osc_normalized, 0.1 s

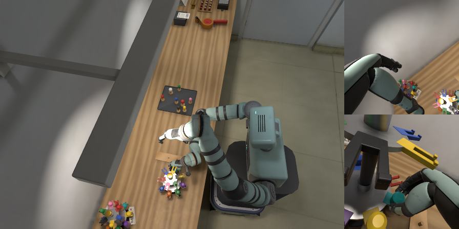R 514 91 104, 10 31 -95, 96 -28 1, 23, tips 13 20 105, 17 55 106, 3 56 106. L 487 113 641, 0 0 -100, -100 0 0, 81, tips 13 10 103, 18 -89 104, 3 -90 105. Base. Camera 405 470 1498, 11 -49 -87, -99 -11 -6

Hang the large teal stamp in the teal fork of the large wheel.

[0.000, 0.000, 0.000, 0.000, 0.000, 0.000, 0.34, -0.001, -0.016, 0.002, 0.000, 0.009, 0.001, 0.000, 0.010, 0.001, 0.000, 0.000, 0.000, 0.000, 0.000, 0.000, -1.00, 0.000, 0.000, 0.000, 0.000, 0.000, 0.000, 0.000, 0.000, 0.000, 0.000, 0.000, 0.000]
